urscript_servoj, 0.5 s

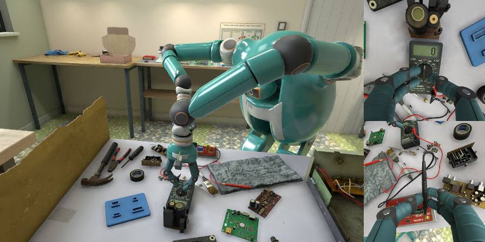R joints 74 80 -70 133 -124 42 -42, 430 -139 84, 32 47 -82, 59 -78 -22, 4, tips 0 -10 145, 12 11 146, -12 11 147. L joints 125 30 -126 65 -53 54 -3, 602 73 61, 1 2 -100, 67 -75 -1, 13, tips 0 16 145, 12 -14 147, -12 -15 147. Torso joints 400. Base. Camera 939 509 525, -55 -72 -41, -80 60 2
servoj([1.2873, 1.4042, -1.2223, 2.3244, -2.1573, 0.7399, -0.7353]) # right
rq_move(247) # right
set_thumb([0.000, -0.010, 0.145]) # right
set_index([0.012, 0.011, 0.146]) # right
set_middle([-0.012, 0.011, 0.147]) # right
servoj([2.1791, 0.5149, -2.2019, 1.1321, -0.9208, 0.9492, -0.0595]) # left
rq_move(228) # left
set_thumb([0.000, 0.016, 0.145]) # left
set_index([0.012, -0.014, 0.147]) # left
set_middle([-0.012, -0.015, 0.147]) # left
set_torso([0.400])
set_base([0.000, 0.000, 0.0000])

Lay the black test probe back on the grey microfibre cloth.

servoj([1.2874, 1.4005, -1.2208, 2.3275, -2.1618, 0.7455, -0.7289]) # right
rq_move(255) # right
set_thumb([0.000, 0.005, 0.137]) # right
set_index([0.012, -0.001, 0.141]) # right
set_middle([-0.012, -0.001, 0.142]) # right
servoj([2.2211, 0.5415, -2.1907, 1.1611, -0.9147, 0.9806, -0.0562]) # left
rq_move(225) # left
set_thumb([0.000, 0.018, 0.145]) # left
set_index([0.012, -0.017, 0.147]) # left
set_middle([-0.012, -0.017, 0.147]) # left
